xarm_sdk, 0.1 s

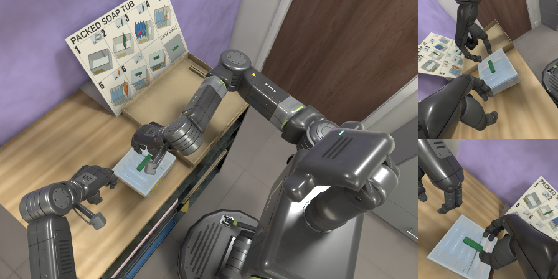R 455 -46 966, 1 3 -100, 99 -14 1, 29, tips 15 25 125, 24 68 126, 6 68 126, -10 40 64, -22 39 56. L 503 105 946, 0 0 -100, 1 100 0, 31, tips 15 -24 124, 24 -70 125, 6 -70 125, -10 -40 66, -21 -39 60. Base. Camera 232 237 1733, 9 -47 -88, -90 -42 13
right.set_servo_cartesian([454.8, -45.9, 966.3, 179.5, -1.7, 82.1])
right.set_gripper_position(253)
right.move_thumb(14.6, 24.7, 124.6)
right.move_index(23.7, 68.2, 125.8)
right.move_middle(5.8, 68.3, 125.5)
right.move_ring(-9.8, 40.2, 64.4)
right.move_little(-21.8, 39.2, 56.1)
left.set_servo_cartesian([502.8, 104.9, 945.5, 179.9, -0.2, 179.6])
left.set_gripper_position(277)
left.move_thumb(15.4, -23.7, 124.3)
left.move_index(23.9, -70.2, 125.0)
left.move_middle(6.0, -69.8, 125.2)
left.move_ring(-9.7, -40.1, 65.6)
left.move_little(-20.9, -38.6, 59.6)
base.move(0.0, 0.0, 0.0)

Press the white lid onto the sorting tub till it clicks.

right.set_servo_cartesian([438.0, -71.9, 995.7, 179.6, -1.6, 82.1])
right.set_gripper_position(250)
right.move_thumb(14.8, 24.1, 124.5)
right.move_index(23.7, 68.3, 125.8)
right.move_middle(5.8, 68.4, 125.5)
right.move_ring(-9.9, 40.2, 64.9)
right.move_little(-21.7, 39.2, 57.8)
left.set_servo_cartesian([502.6, 104.7, 945.7, 179.8, -0.1, 179.6])
left.set_gripper_position(282)
left.move_thumb(15.4, -23.8, 124.3)
left.move_index(23.9, -70.3, 125.0)
left.move_middle(6.0, -69.8, 125.1)
left.move_ring(-9.7, -40.2, 65.7)
left.move_little(-20.7, -38.6, 59.0)
base.move(0.1, 0.0, 0.0)
